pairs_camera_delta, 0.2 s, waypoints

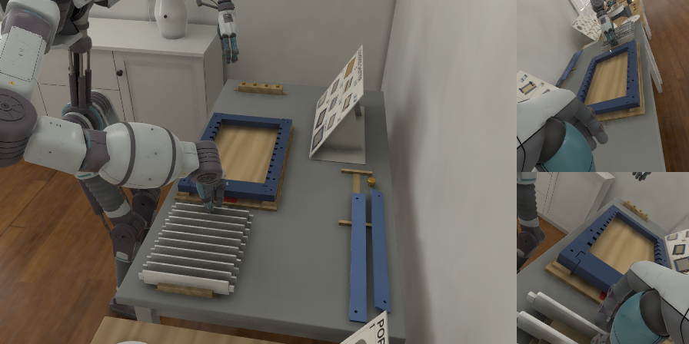R -134 98 1360, -1 84 54, 18 -53 83, 12, tips 21 42 153, 30 74 154, 6 74 154. L -124 -468 1895, 0 81 59, -31 -56 77, 50, tips 22 -23 153, 29 -93 155, 6 -93 154. Base. Camera 1736, 0 -81 -59

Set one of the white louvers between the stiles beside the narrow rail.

R: position x=+0 y=+0 z=+0 grip=-4 thumb thumb_x=+0 thumb_y=+4 thumb_z=-1 index index_x=+0 index_y=-2 index_z=+0 middle middle_x=+0 middle_y=-3 middle_z=+0 | L: position x=+0 y=+0 z=+0 grip=+1 thumb thumb_x=+0 thumb_y=+0 thumb_z=+0
